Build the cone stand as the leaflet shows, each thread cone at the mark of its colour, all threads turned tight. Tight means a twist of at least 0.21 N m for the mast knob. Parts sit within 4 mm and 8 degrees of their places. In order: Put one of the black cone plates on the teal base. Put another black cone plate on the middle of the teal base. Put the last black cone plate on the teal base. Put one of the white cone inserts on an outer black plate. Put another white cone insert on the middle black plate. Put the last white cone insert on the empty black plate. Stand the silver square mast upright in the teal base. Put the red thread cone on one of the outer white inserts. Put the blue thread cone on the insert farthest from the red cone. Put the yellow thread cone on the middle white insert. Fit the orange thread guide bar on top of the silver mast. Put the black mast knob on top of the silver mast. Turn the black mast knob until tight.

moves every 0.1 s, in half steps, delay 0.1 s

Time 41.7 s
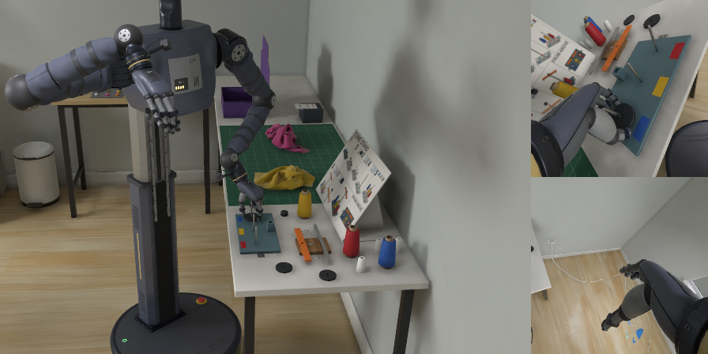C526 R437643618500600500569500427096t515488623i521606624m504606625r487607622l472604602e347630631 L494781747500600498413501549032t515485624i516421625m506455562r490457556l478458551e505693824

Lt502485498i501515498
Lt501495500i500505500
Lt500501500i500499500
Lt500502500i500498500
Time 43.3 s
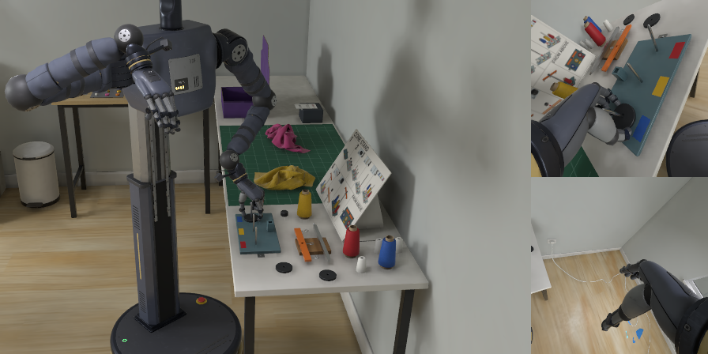C526 R437643618500600500569500427096t515488623i521606624m504606625r487607622l472604602e347630631 L494781747500600499413501549031t515485624i515420625m506457572r490459562l479460556e505693823

L500466500t500499500i500499500m500500497r500500497l500500498
L498446500m500500497r500499498
L501428496t500513501i500491501m500500503r500500503l500501502
L518422486t500511500i500493500m500500506l500501503e530476506
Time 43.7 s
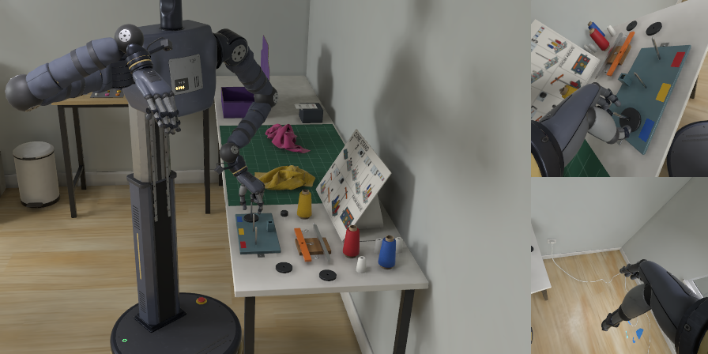C526 R437643618500600500569500427096t515488623i521606624m504606625r487607622l472604602e347630631 L494769747500600499413501549032t515485624i515419626m506457570r490459560l479460555e507690826

L537428468t500508500m500500505e537482493
L556444450r500500502l500500502e537492478
L569458439r500500502e537498470
L575466434r500500502l501500502e536500464
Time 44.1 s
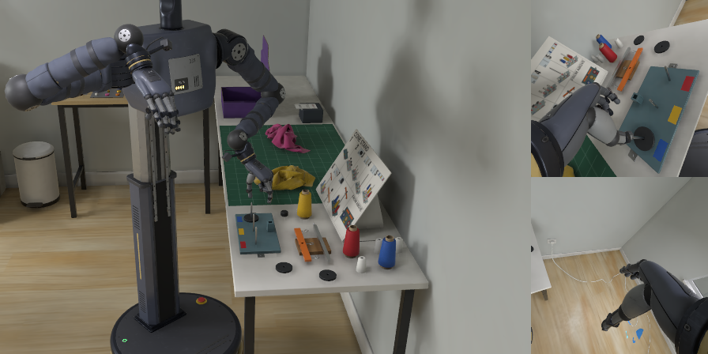C526 R437643618500600500569500427096t515488623i521606624m504606625r487607622l472604602e347630631 L503757739500600499413501549042t515492624i515414625m506457575r490459564l478461558e513687824

L575468434r500500502
L575468434
L574466436
L574466436
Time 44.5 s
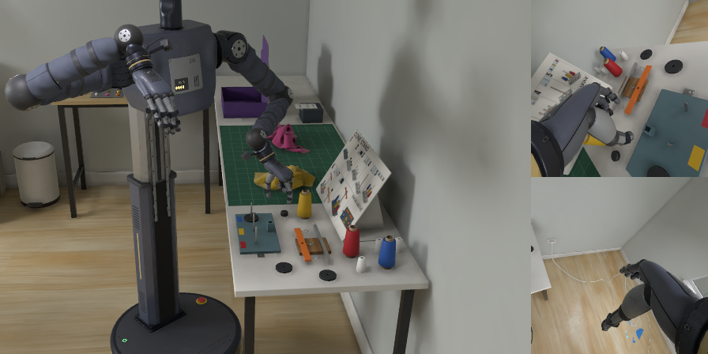C526 R437643618500600500569500427096t515488623i521606624m504606625r487607622l472604602e347630631 L520750724500600499413501549042t515493624i515414625m506457575r490459566l479461559e521688816

L575468434e533498451
L575468434e534496449
L574468436e527496449
L569468439e524498448
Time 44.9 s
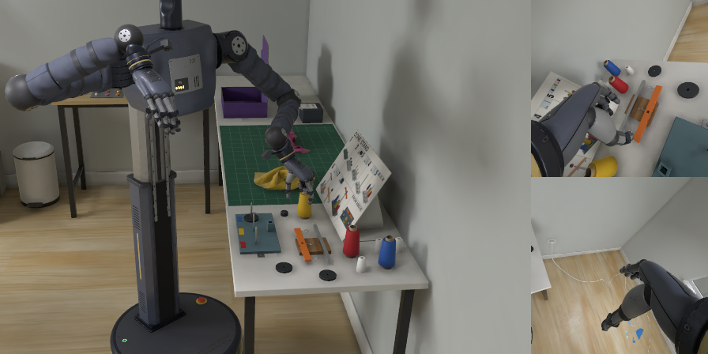C526 R437643618500600500569500427096t515488623i521606624m504606625r487607622l472604602e347630631 L537742710500600499413500549042t515493624i515414625m506457575r490459566l479461559e527688805

L562472444e521496452
L548480457
L534486472498500500500
L516494487
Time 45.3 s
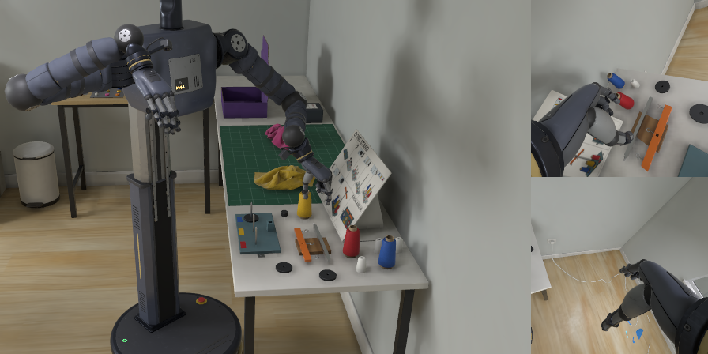C526 R437643618500600500569500427096t515488623i521606624m504606625r487607622l472604602e347630631 L549737699500600499413501549042t515493624i515414625m506457575r490459566l479461559e532687794

L503498497
hold
hold
B501500499
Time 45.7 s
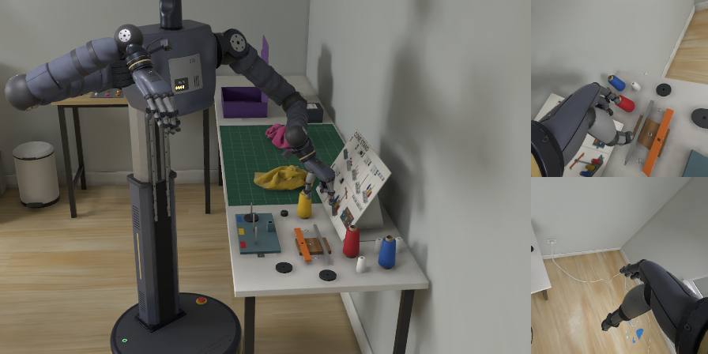C526 R437643618500600500569500427096t515488623i521606624m504606625r487607622l472604602e347630631 L550737698500600499413501549042t515493624i515414625m506457575r490459566l479461559e532687792

B506500490
B516500473
R501502496 B527499453
L502502490 B534498439
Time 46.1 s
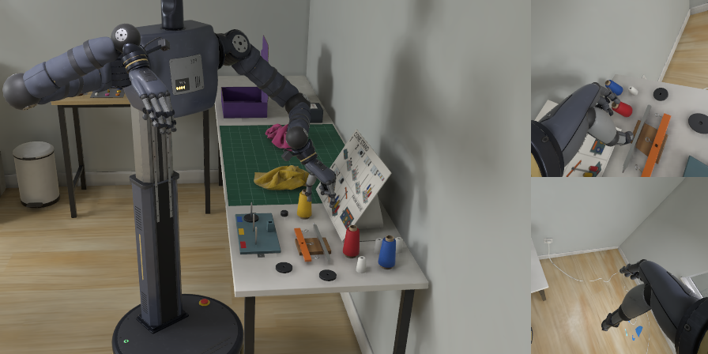C526 R434642615500600500566500424096t515488623i521606624m504606625r487607622l472604602e346630631 L551736690500600498415501553042t515493624i515414625m506457575r490459566l479461559e536687787

R502506486 B537497434
B535498438
B530498449
B520499464
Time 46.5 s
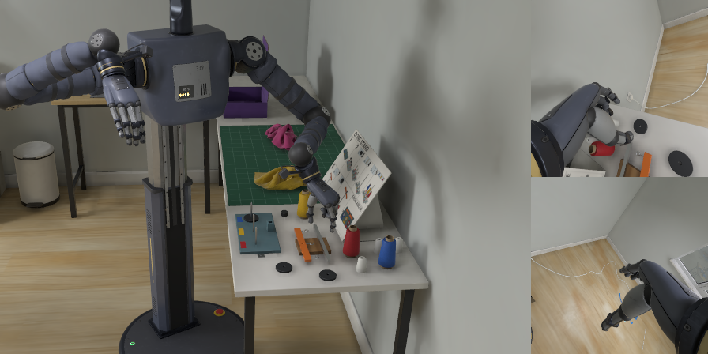C526 R419644600500600501551501414096t515488623i521606624m504606625r487607622l472604602e335630634 L547737653500600499426501567042t515493624i515414625m506457575r490459566l479461559e549687754

R499494512 B509499482
L502498509
R502496509 L502498509
hold
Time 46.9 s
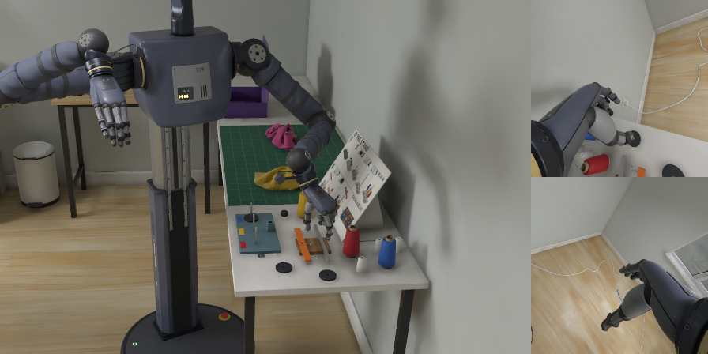C526 R413643599500600500546500411096t515488623i521606624m504606625r487607622l472604602e330630636 L545737645500600499430501571042t515493624i515414625m506457575r490459566l479461559e553687740

hold
hold
hold
hold
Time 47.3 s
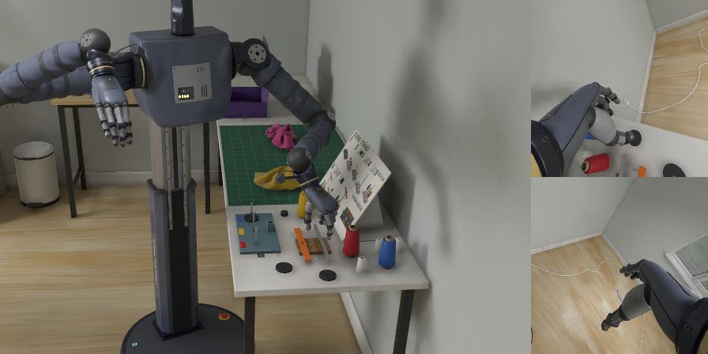C526 R414643598500600500547500412096t515488623i521606624m504606625r487607622l472604602e331630636 L545737645500600499429501571042t515493624i515414625m506457575r490459566l479461559e553687741

hold
Li500499500 B500500500
Lt500504501i500495501
Lt500511500i500488500
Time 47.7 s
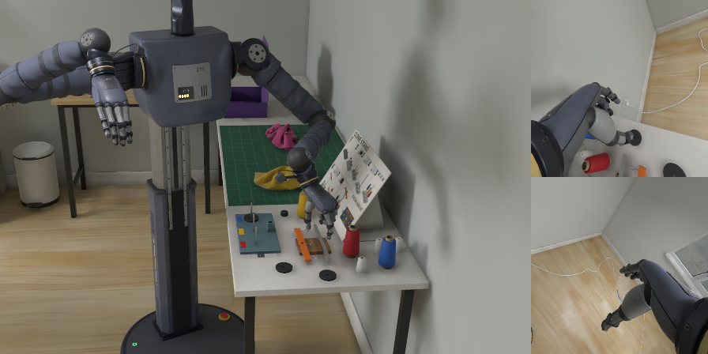C526 R414643599500600500547500412096t515488623i521606624m504606625r487607622l472604602e331630636 L545737646500600498429501571043t515493624i515413625m506457575r490459566l479461559e553687741

Lt500514499i500487499
Lt500514498i500488498
Li500492498
Lt500505499
